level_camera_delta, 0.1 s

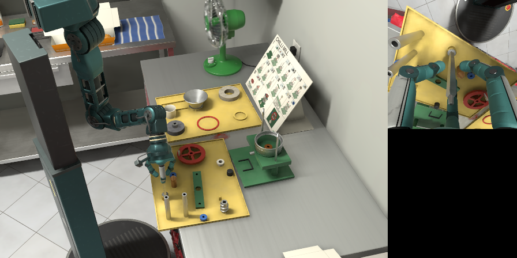R -167 1223 1196, -1 100 0, -17 0 98, 30, tips 0 -23 152, 20 12 152, -20 12 152. Base. Camera 1356, -3 64 77, 100 4 0

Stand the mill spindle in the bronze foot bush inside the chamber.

R500508500500500500501t500500501i500500500m500500500 B500500500
